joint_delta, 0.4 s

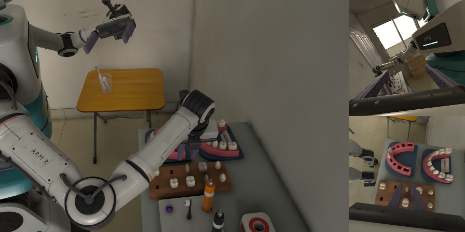R joints 50 53 -40 94 -98 92 -46, 500 -277 87, 8 34 -94, 97 -25 0, 28. L joints 44 38 -27 100 -41 87 -76, 355 65 330, -44 -90 -7, -84 44 -31, 128. Torso joints 345. Base. Camera 223 -821 690, 32 73 -60, 92 -38 2

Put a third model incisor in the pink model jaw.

R492502497483495489473500 B500500500
